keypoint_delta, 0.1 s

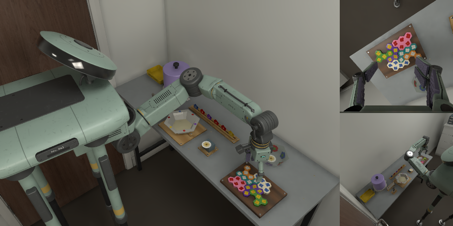R 281 990 749, 0 100 -1, -12 1 99, 90. Base. Camera 1131, -3 67 74, 100 5 0

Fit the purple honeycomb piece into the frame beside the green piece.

done
